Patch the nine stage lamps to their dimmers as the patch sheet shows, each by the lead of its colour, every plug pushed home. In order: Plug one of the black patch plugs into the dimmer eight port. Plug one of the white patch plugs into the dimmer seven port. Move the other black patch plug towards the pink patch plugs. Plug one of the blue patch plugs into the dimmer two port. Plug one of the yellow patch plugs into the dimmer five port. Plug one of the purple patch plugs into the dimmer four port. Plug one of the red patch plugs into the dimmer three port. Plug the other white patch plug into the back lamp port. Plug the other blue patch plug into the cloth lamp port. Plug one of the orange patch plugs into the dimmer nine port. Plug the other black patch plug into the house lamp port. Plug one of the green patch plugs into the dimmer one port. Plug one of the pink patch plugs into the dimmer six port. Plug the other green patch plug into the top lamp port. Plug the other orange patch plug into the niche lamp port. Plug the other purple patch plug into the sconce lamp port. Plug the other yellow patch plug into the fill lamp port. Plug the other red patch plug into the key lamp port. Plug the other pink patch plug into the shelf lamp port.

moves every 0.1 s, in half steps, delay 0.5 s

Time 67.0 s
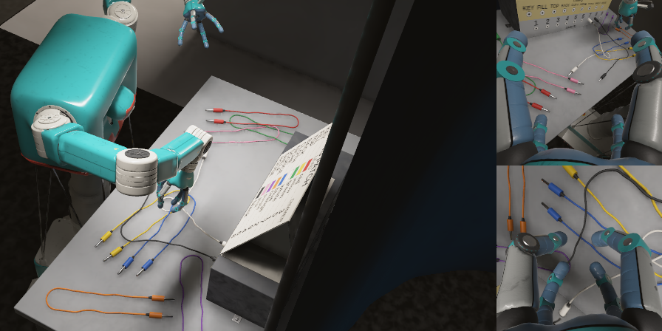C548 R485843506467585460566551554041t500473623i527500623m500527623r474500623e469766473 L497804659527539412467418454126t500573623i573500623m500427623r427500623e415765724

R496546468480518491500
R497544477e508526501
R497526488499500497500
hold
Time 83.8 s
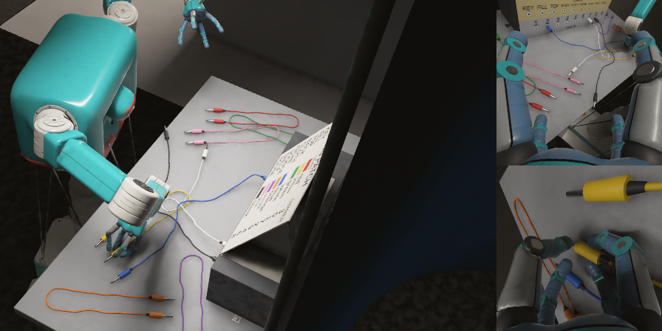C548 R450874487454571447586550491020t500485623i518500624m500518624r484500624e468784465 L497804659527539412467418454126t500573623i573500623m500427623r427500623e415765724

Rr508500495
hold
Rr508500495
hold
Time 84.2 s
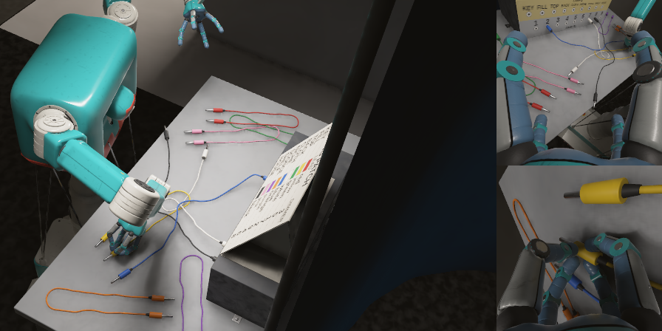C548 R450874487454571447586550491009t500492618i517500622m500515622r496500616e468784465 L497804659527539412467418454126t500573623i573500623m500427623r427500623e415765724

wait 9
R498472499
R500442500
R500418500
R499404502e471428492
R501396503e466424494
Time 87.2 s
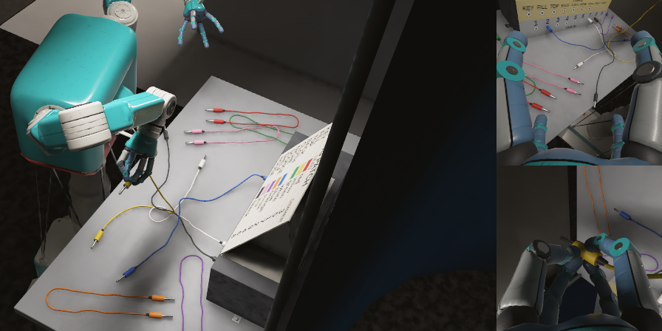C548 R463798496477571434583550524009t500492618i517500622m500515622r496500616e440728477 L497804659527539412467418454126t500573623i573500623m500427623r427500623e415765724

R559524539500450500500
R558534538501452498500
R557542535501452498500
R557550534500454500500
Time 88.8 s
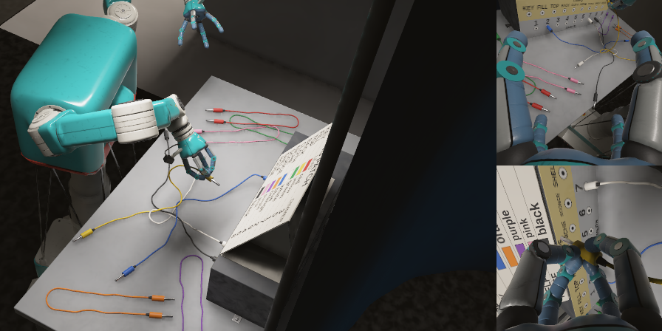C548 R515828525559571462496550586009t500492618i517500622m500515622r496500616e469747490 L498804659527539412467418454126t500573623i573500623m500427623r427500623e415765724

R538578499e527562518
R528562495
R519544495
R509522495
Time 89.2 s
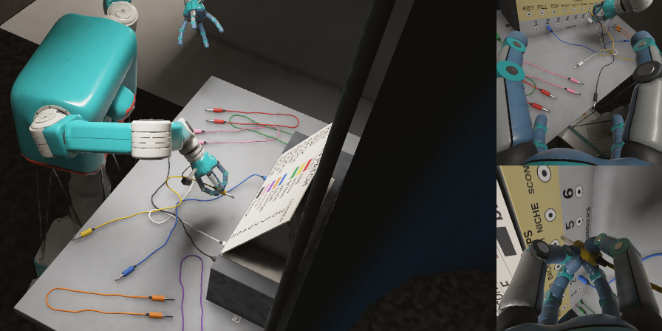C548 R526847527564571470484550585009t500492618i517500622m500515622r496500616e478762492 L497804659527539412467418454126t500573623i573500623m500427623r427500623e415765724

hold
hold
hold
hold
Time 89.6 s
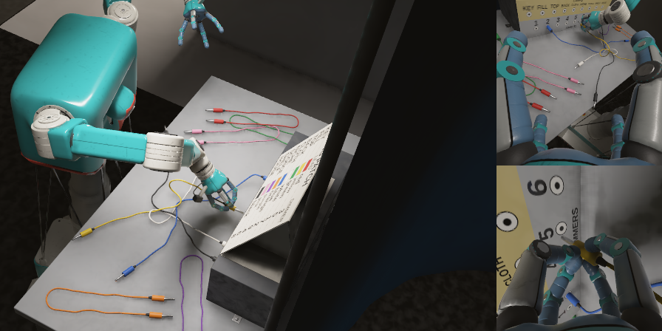C548 R534864526564571470484550585009t500492618i517500622m500515621r496500616e483774495 L498804659527539412467418454126t500573623i573500623m500427623r427500623e415765724

hold
R499496502
hold
hold
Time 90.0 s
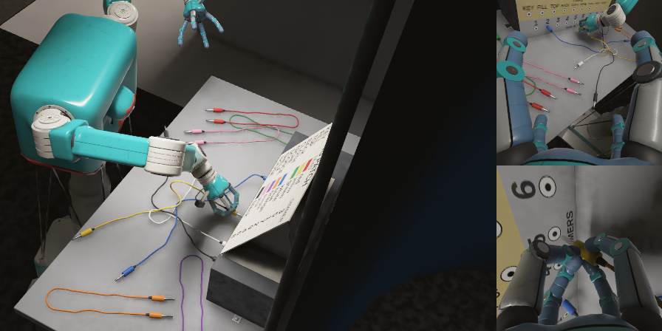C548 R534865526565570470484550585009t500492618i517500622m500515621r496500616e483775495 L497804659527539412467418454126t500573623i573500623m500427623r427500623e415765724

R503496497499498497500
R509496493498498495500
R512496492498498495500
R511496494
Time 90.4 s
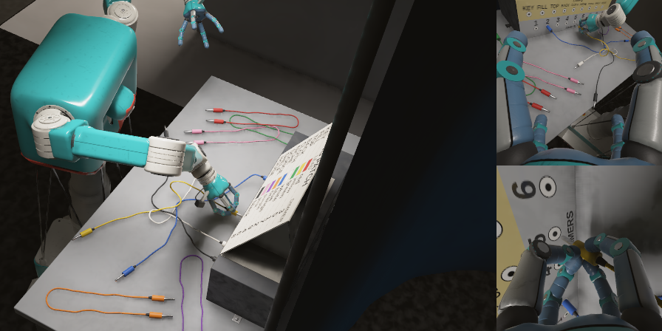C548 R534865526565570470484550585009t500492618i517500622m500515621r496500616e483775495 L498804659527539412467418454126t500573623i573500623m500427623r427500623e415765724

R509496495
R509496495
R509496495
R506496496
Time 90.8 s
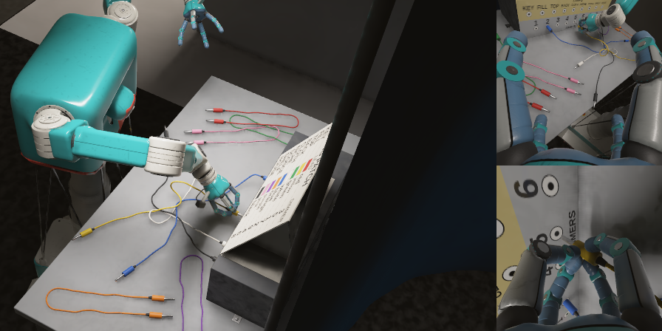C548 R536865525566569470484551584009t500492618i517500622m500515621r496500616e483776495 L498804659527539412467418454126t500573623i573500623m500427623r427500623e415765724

R503496497
hold
hold
hold
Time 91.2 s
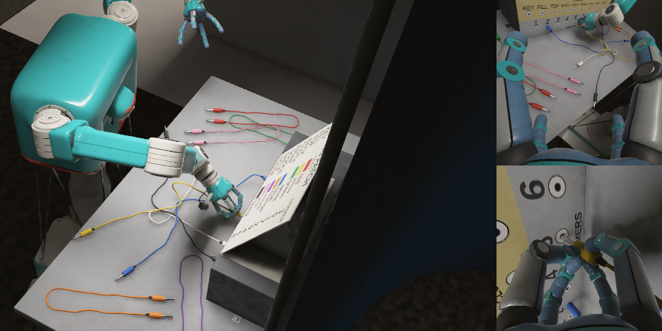C548 R538865524567568471484552584009t500492618i517500622m500515621r496500616e483776494 L498804659527539412467418454126t500573623i573500623m500427623r427500623e415765724

hold
hold
R499496502
hold
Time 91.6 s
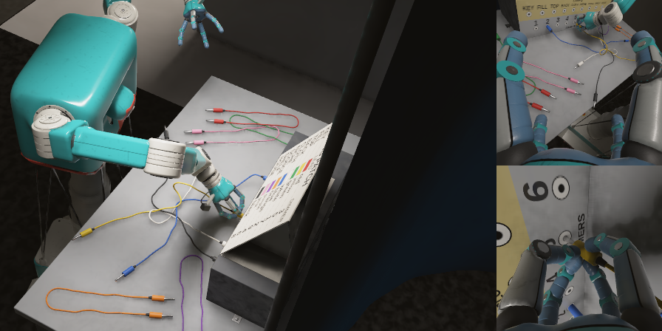C548 R539865523567568471484552584009t500492618i517500622m500515621r496500616e483776494 L498804659527539412467418454126t500573623i573500623m500427623r427500623e415765724

hold
hold
hold
hold
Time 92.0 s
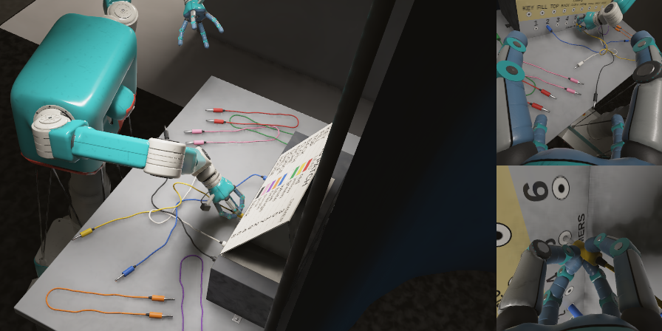C548 R539865523567568471484552584009t500492618i517500622m500515621r496500616e483776494 L498804659527539412467418454126t500573623i573500623m500427623r427500623e415765724

hold
hold
hold
hold
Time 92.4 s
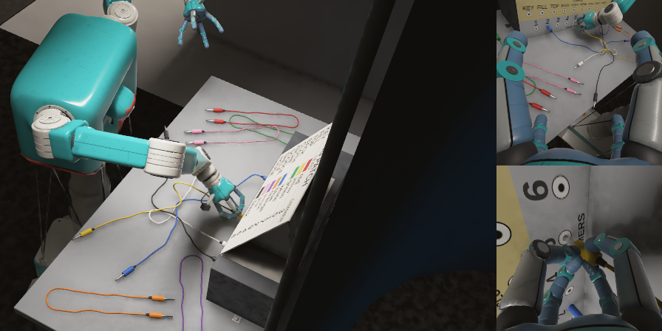C548 R539865524567568471484552584009t500492618i517500622m500515621r496500616e483776494 L498804659527539412467418454126t500573623i573500623m500427623r427500623e415765724

R506496496t500508495i473500483m500476484r511500493
R515496491t500510493i471500480m500473481r513500490
R521496487i470500480
R524496484r513500490
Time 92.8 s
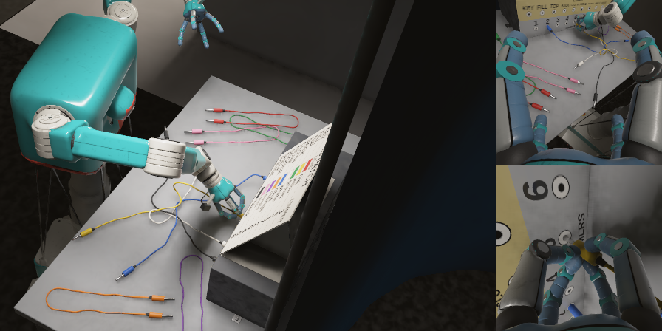C548 R539865524567568471484552584009t500492618i517500622m500515621r497500616e483776494 L498804659527539412467418454126t500573623i573500623m500427623r427500623e415765724

R529496482
R529496482
R529496482
R523496486
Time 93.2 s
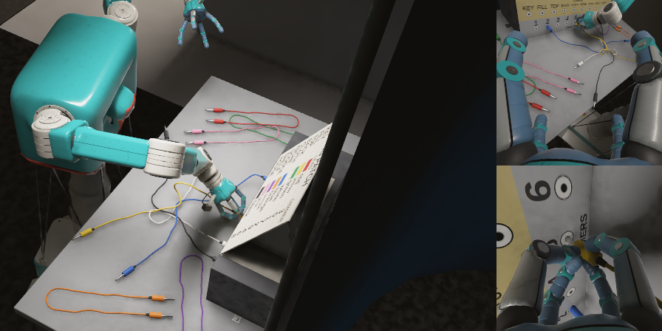C548 R541865523567569471484552584008t500493618i518500622m500514621r497500615e483776494 L497804659527539412467418454126t500573623i573500623m500427623r427500623e415765724

hold
R516494487
hold
hold
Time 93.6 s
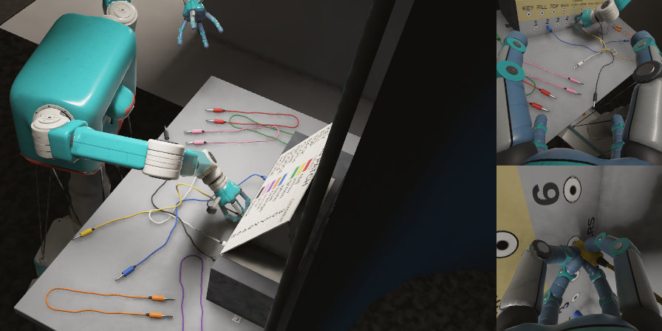C548 R544865521566569471483551584008t500493618i518500622m500514621r497500615e483777493 L497804659527539412467418454126t500573623i573500623m500427623r427500623e415765724

hold
hold
hold
hold
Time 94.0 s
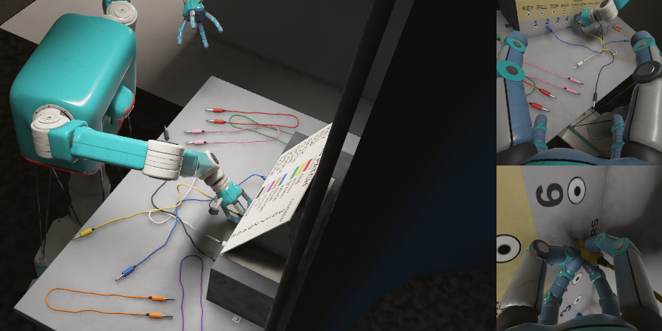C548 R545865521566569472483551584008t500493618i518500622m500514621r497500615e483777493 L497804660527539412467418454126t500573623i573500623m500427623r427500623e415765724

hold
hold
hold
hold
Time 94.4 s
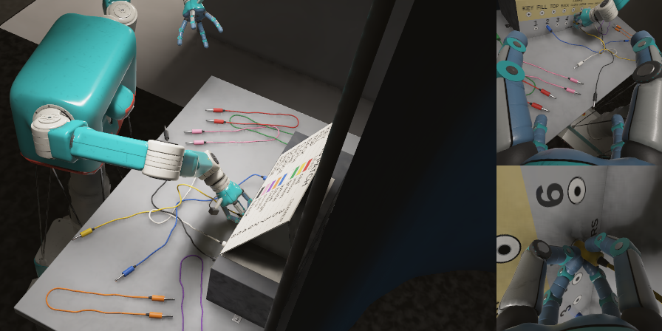C548 R545865521566569472483551584008t500493618i518500622m500514621r497500615e483777493 L497804660527539412467418454126t500573623i573500623m500427623r427500623e415765724

hold
hold
hold
hold
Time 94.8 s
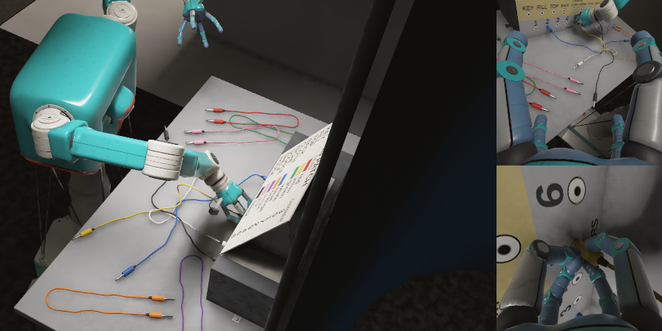C548 R545865521566569472483551584008t500493618i518500622m500514621r497500615e483777493 L497804660527539412467418454126t500573623i573500623m500427623r427500623e415765724

hold
hold
hold
hold
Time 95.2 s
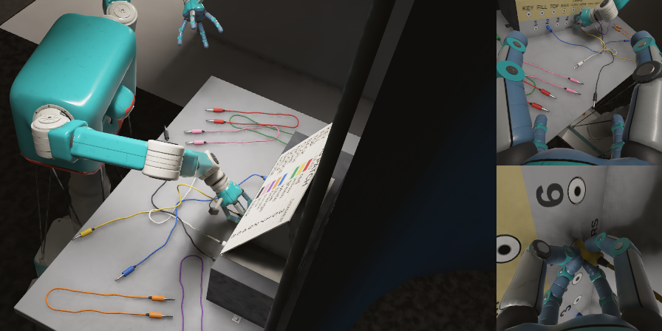C548 R545865521566569472483551584008t500493618i518500622m500514621r497500615e483777493 L497804660527539412467418454126t500573623i573500623m500427623r427500623e415765724

hold
hold
hold
hold
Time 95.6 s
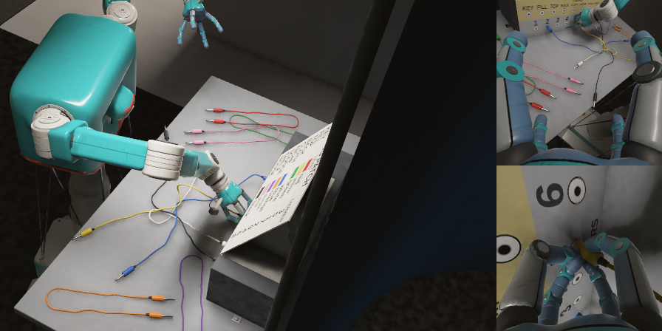C548 R545865521566569472483551584008t500493618i518500622m500514621r497500615e483777493 L497804660527539412467418454126t500573623i573500623m500427623r427500623e415765724

hold
hold
hold
hold
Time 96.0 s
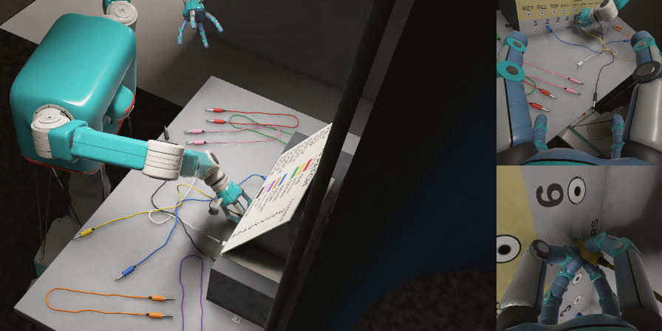C548 R545865521566569472483551584008t500493618i518500622m500514621r497500615e483777493 L497804660527539412467418454126t500573623i573500623m500427623r427500623e415765724

hold
hold
hold
hold
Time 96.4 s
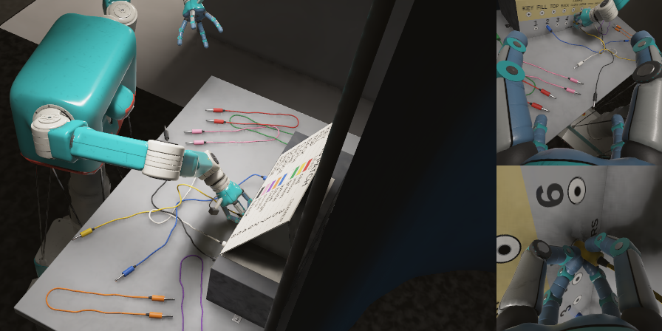C548 R545865521566569472483551584008t500493618i518500622m500514621r497500615e483777493 L497804660527539412467418454126t500573623i573500623m500427623r427500623e415765724

hold
hold
hold
hold
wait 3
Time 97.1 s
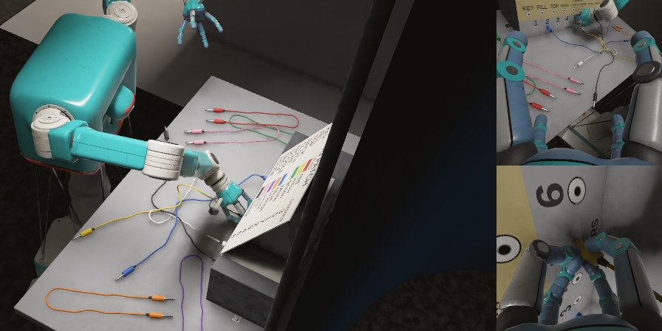C548 R545865521566569472483551584008t500493618i518500622m500514621r497500615e483777493 L497804660527539412467418454126t500573623i573500623m500427623r427500623e415765724

hold
hold
hold
hold
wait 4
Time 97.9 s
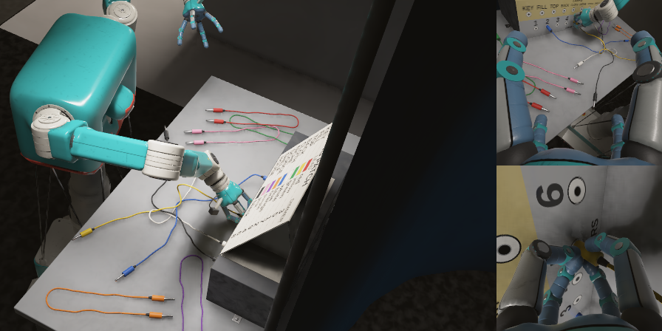C548 R545865521566569472483551584008t500493618i518500622m500514621r497500615e483777493 L497804660527539412467418454126t500573623i573500623m500427623r427500623e415765724

hold
hold
hold
hold
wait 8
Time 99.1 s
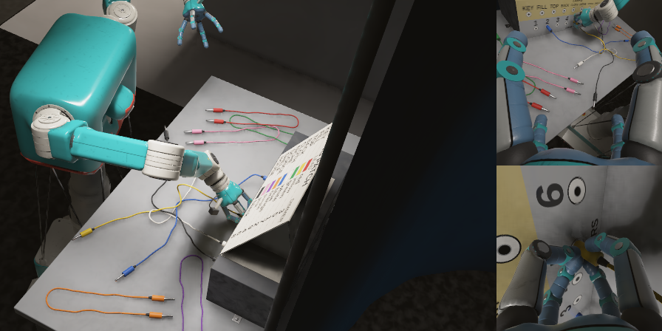C548 R545865521566569472483551584008t500493618i518500622m500514621r497500615e483777493 L497804660527539412467418454126t500573623i573500623m500427623r427500623e415765724

hold
hold
hold
hold
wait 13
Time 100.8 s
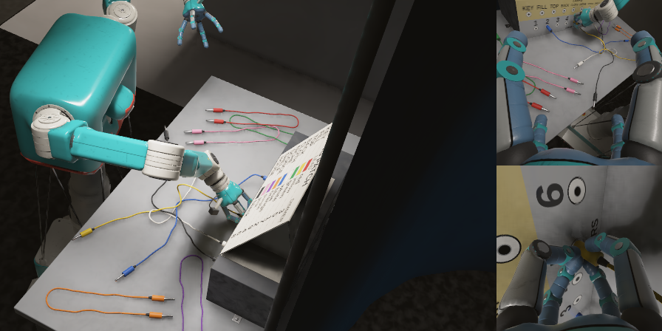C548 R545865521566569472483551584008t500493618i518500622m500514621r497500615e483777493 L497804660527539412467418454126t500573623i573500623m500427623r427500623e415765724

hold
hold
hold
hold
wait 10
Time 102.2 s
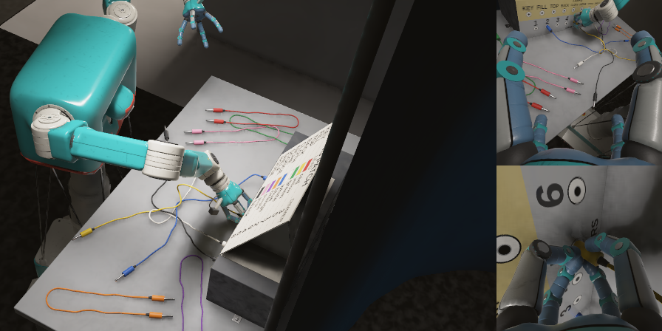C548 R545865521566569472483551584008t500493618i518500622m500514621r497500615e483777493 L497804660527539412467418454126t500573623i573500623m500427623r427500623e415765724

hold
hold
hold
hold
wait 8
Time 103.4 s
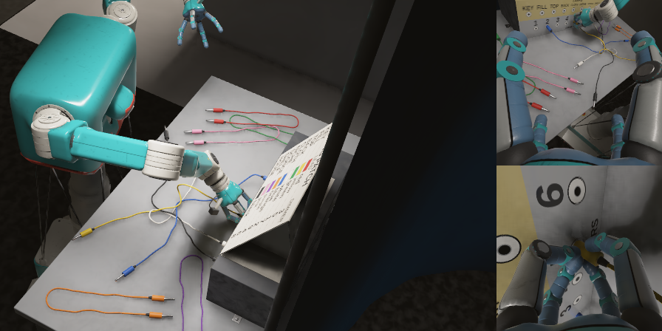C548 R545865521566569472483551584008t500493618i518500622m500514621r497500615e483777493 L497804660527539412467418454126t500573623i573500623m500427623r427500623e415765724

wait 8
R507494494t500509494i471500480m500474482r512500492
R497494497t500502498i479500488m500483489r503500498
R492490499t500489503i497500497m500500498r487500505e498488504
R486482503t500481506i508500501m500512502r477500508
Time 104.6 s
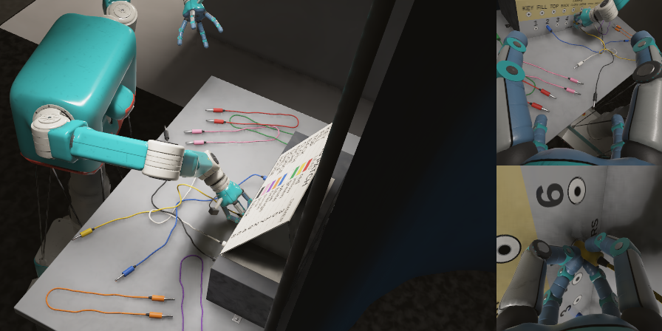C548 R545865521566569472483551584008t500493618i518500622m500514621r497500615e483777493 L497804660527539412467418454126t500573623i573500623m500427623r427500623e415765724

R471468511t500483505i510500501m500513502r477500507
R457458518i511500502m500512502
R443452521i506500501m500506501r493500501
R428450519i502500500m500501500
R417444510
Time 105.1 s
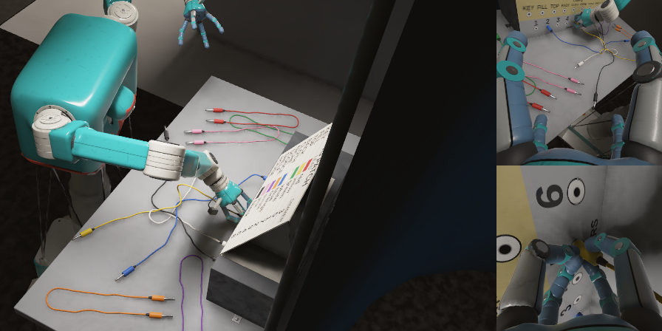C548 R544865520567568471484552584017t500487619i518500622m500517622r492500617e482775493 L498804659527539412467417454126t500573623i573500623m500427623r427500623e415765724

R415440494499502502500i499500500e473444482
R420440474503510503500e464442467
R427442453508520508500e454446456
R439450434509528508500
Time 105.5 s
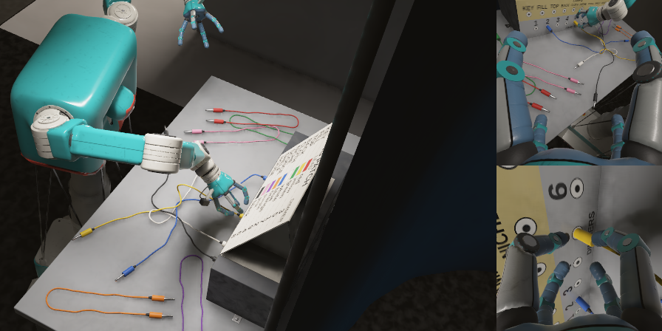C548 R534856524567568471484552584042t500473623i528500623m500528623r473500623e480767492 L498804659527539412467418454126t500573623i573500623m500427623r427500623e415765724

R451456422509532508500
R461462413509534510500
R472468409507534509500
R479476404506534507500
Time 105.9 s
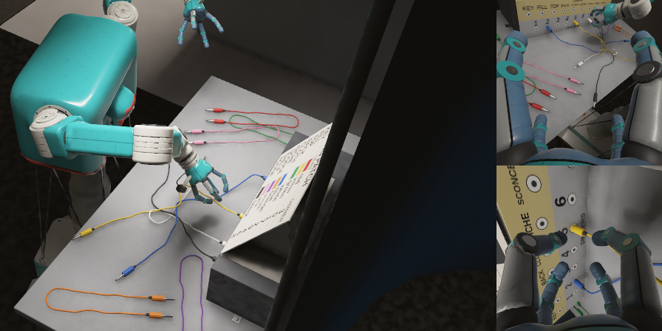C548 R516844522564570469488550586041t500473623i527500623m500528623r473500623e472755485 L498804659527539412467417454126t500573623i573500623m500427623r427500623e415765724

R485482400504534506500e437496444
R492488398502532505500e444500454
R499492397503532503500e451512457
R503498397501532503500e457530453
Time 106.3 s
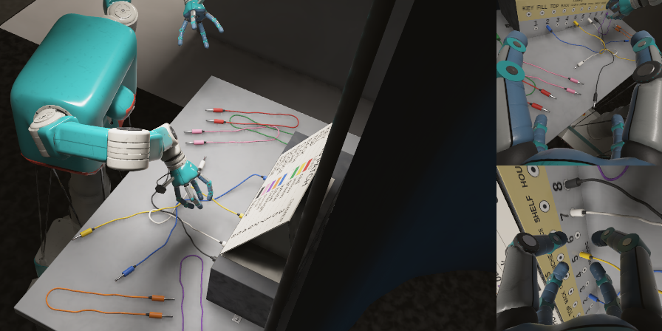C548 R506836505551576460505543590041t500473623i527500623m500528623r473500623e458750471 L497804659527539412467417454126t500573623i573500623m500427623r427500623e415765724

R506504396498532504500e467534460
R510508396497530503500e479526473
R515512400497528501500
R519520401498526499500e495534481
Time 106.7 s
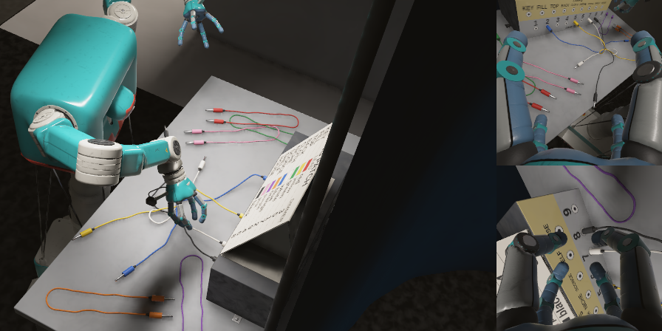C548 R502833480535580451528541587041t500473623i527500623m500528623r473500623e445750460 L497804659527539412467418454126t500573623i573500623m500427623r427500623e415765724

R521530402498522499500e503538484
R525538406498514499500
R530546415498506499500
R534554427
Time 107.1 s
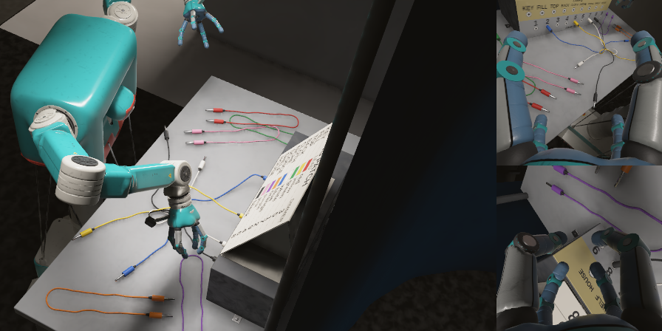C548 R504835460523580445544542579041t500473623i527500623m500528623r473500623e440757453 L497804659527539412467418454126t500573623i573500623m500427623r427500623e415765724

R535558439
R531552454
R523542473
R511522490
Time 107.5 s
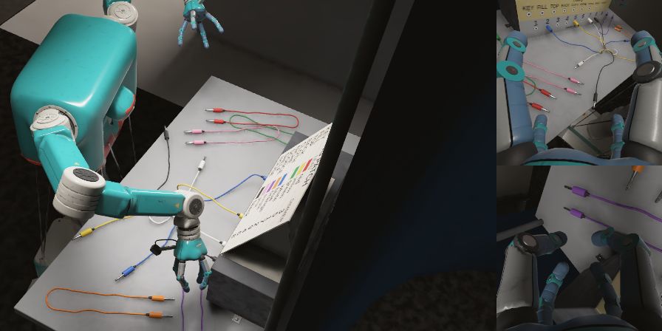C548 R509844437515579441555543572041t500473623i527500623m500528623r473500623e442764450 L497804659527539412467418454126t500573623i573500623m500427623r427500623e415765724

R503504497
hold
hold
R502518475
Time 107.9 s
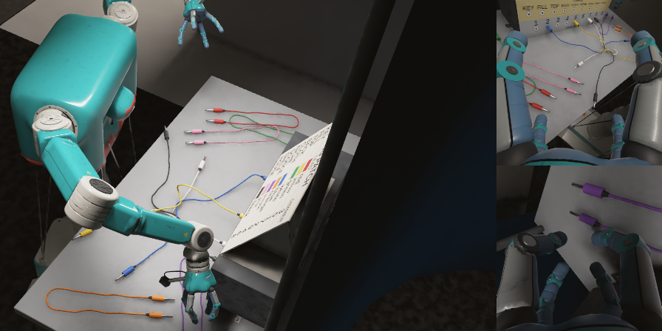C548 R515855427515579441555543572041t500473623i527500623m500528623r473500623e449772451 L498804659527539412467418454126t500573623i573500623m500427623r427500623e415765724

R506540450
R507558449
R506560461e525540509
R503550477
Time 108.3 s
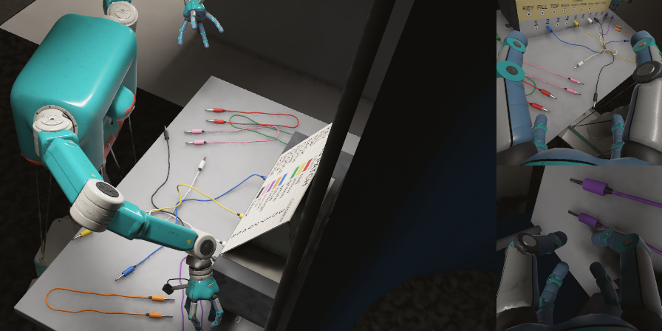C548 R516857426515579441555543572041t500473623i527500623m500528623r473500623e449773452 L497804659527539412467418454126t500573623i573500623m500427623r427500623e415765724

R500534489498502499500
R500518496
hold
hold
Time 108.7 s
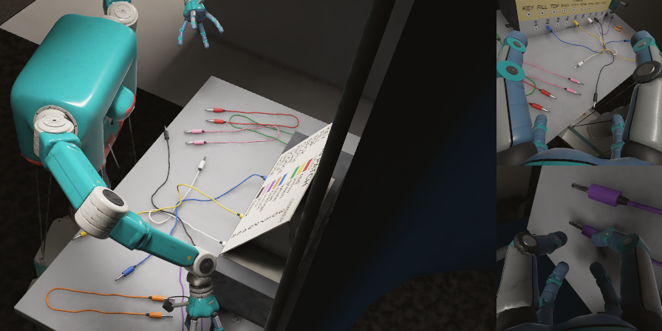C548 R517870416515579441554544572041t500473623i527500623m500528623r473500623e453781452 L498804659527539412467418454126t500573623i573500623m500427623r427500623e415765724

R495498502500498500500t500505500i496500500m500496500r504500500
R493498501500496500500t500513500i488500500m500488500r512500500
R496498500i488500500
R498498499t500509500i489500500m500488500r512500500
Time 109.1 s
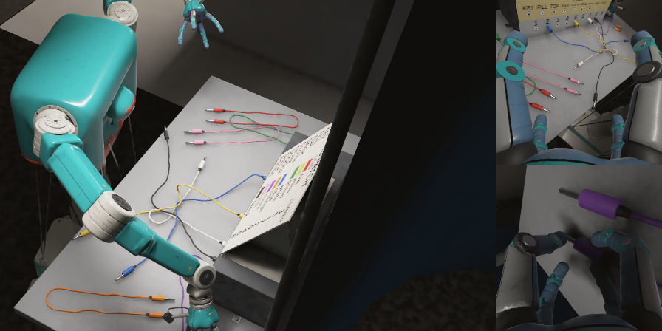C548 R518874415515579440555544571041t500473623i526500623m500527623r473500623e455785453 L497804659527539412467418454126t500573623i573500623m500427623r427500623e415765724

Rt500506500i500500499m500500499r506500500
Rt500502500i498500499m500498499
Rt500504498i490500496m500491496r505500497
Rt500508495i483500492m500483493r511500493
Rt500512492i477500487m500477488r517500489
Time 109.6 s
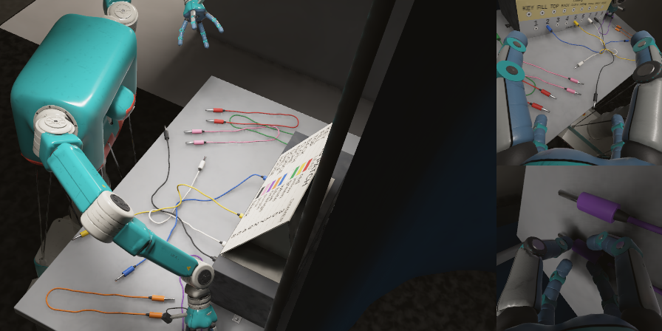C548 R517874415516579440554544572021t500484624i518500624m500519624r482500623e454785453 L497804659527539412467418454126t500573623i573500623m500427623r427500623e415765724

Ri477500486m500477487
Rt500508495i476500486m500475486r513500492
Rt500509494i474500484m500474484r513500491
R497492501r514500491
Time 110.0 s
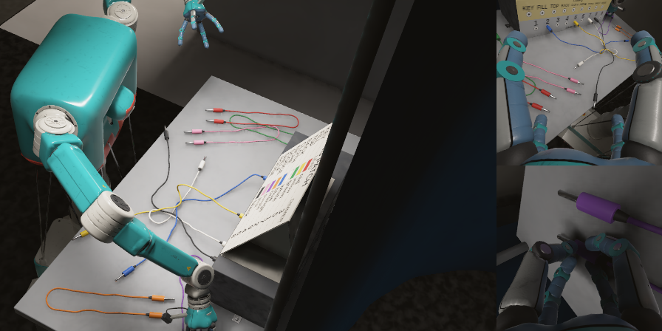C548 R517874415516579440554544572014t500491622i516500624m500518624r491500621e454785453 L498804659527539412467418454126t500573623i573500623m500427623r427500623e415765724

R491472505m500474484
R485448509
R479424519
R475410528
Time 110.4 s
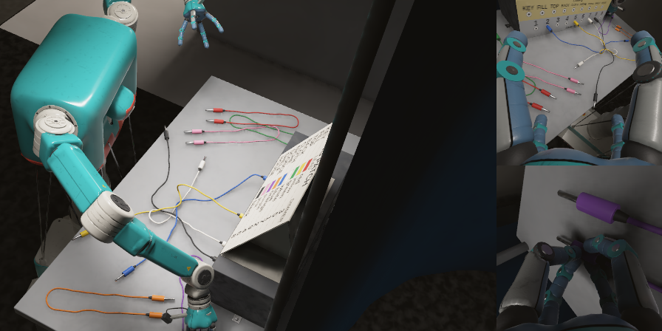C548 R517874415516579440554544572009t500494619i516500623m500517623r494500618e454785453 L498804659527539412467418454126t500573623i573500623m500427623r427500623e415765724

R474406539r513500491
R475410548e459444495
R477414558500496500500
R478418567500490500500
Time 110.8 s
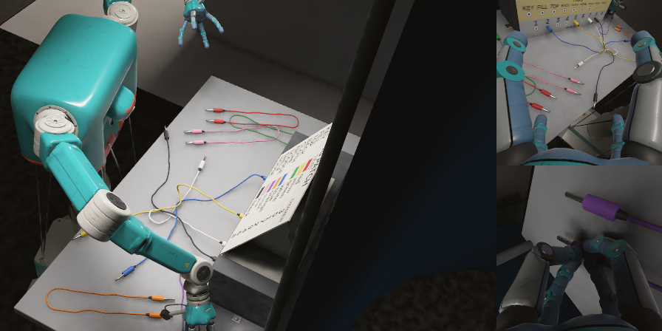C548 R514865417516579440554544572009t500494619i516500623m500517623r495500618e449778450 L498804659527539412467418454126t500573623i573500623m500427623r427500623e415765724

R481428575499484502500
R485436581499482502500
R488444588500480500500
R492452595500478500500e497472512
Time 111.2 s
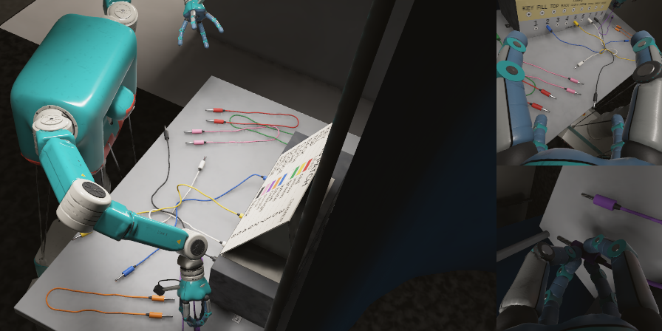C548 R509846428517579441553543573009t500494619i516500623m500517623r495500618e440766449 L498804659527539412467418454126t500573623i573500623m500427623r427500623e415765724

R495460596500476500500e510472517
R498468600500476500500
R501476603500474500500
R504482602500474500500
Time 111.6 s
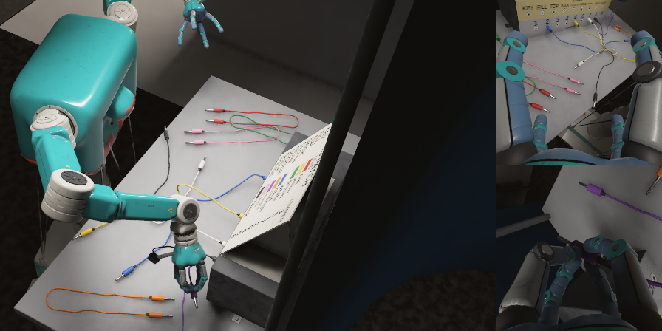C548 R507834443523578442545544578009t500494619i516500623m500517623r495500618e433760449 L497804659527539412467418454126t500573623i573500623m500427623r427500623e415765724

R506490603500474500500
R509496604500474500500e552480542
R512502603500474500500e556482546
R515506602500472500500e558488551
